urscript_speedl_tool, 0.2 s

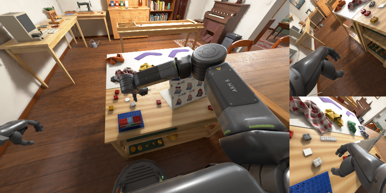R -33 473 411, 0 100 0, 47 0 88, 49, tips 15 15 124, 24 79 125, 6 79 125, -10 40 65, -21 40 59. L -496 455 156, 0 100 0, 14 0 -99, 42, tips 15 -18 124, 24 -75 125, 7 -75 126, -10 -41 66, -21 -39 60. Base. Head -13 46. Camera 587, 1 75 66, 100 -1 0

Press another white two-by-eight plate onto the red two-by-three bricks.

speedl(in_tool([-0.002, 0.179, -0.002, 0.01, -0.01, 0.70]), a=5) # right
rq_move(125) # right
set_thumb([0.000, 0.000, 0.000]) # right
set_index([0.000, 0.000, 0.000]) # right
set_middle([0.000, 0.000, 0.000]) # right
set_ring([0.000, 0.000, 0.000]) # right
set_little([0.000, 0.000, 0.000]) # right
speedl(in_tool([0.000, 0.000, 0.000, 0.00, 0.00, 0.00]), a=5) # left
rq_move(143) # left
set_thumb([0.000, 0.000, 0.000]) # left
set_index([0.000, 0.000, 0.000]) # left
set_middle([0.000, 0.000, 0.000]) # left
set_ring([0.000, 0.000, 0.000]) # left
set_little([0.000, 0.000, 0.000]) # left
set_base([0.000, 0.000, 0.00])
set_head([0.00, 0.00])
